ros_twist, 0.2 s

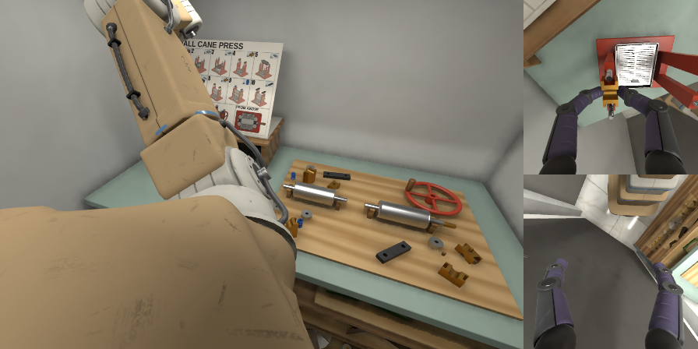R 347 -216 298, 0 0 -100, 0 100 0, 126, tips 0 -74 146, 0 74 147. L -74 731 185, 1 2 -100, 55 -84 -1, 17, tips 0 16 145, 0 -17 146. Base. Head 80 36. Camera 45 89 479, 14 79 -59, 99 -17 0

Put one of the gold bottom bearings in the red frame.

right_twist: {linear: {x: 0.000, y: 0.000, z: 0.000}, angular: {x: 0.00, y: 0.00, z: 0.00}}
right_gripper: {position: 0.126}
right_thumb: {thumb_x: 0.000, thumb_y: 0.000, thumb_z: 0.000}
right_index: {index_x: 0.000, index_y: 0.000, index_z: 0.000}
left_twist: {linear: {x: 0.000, y: -0.001, z: -0.058}, angular: {x: 0.00, y: 0.00, z: 0.00}}
left_gripper: {position: 0.002}
left_thumb: {thumb_x: 0.000, thumb_y: 0.000, thumb_z: 0.000}
left_index: {index_x: 0.000, index_y: 0.000, index_z: 0.000}
cmd_vel: {linear: {x: 0.000, y: 0.000}, angular: {z: 0.00}}
head: {pan: 0.00, tilt: 0.00}
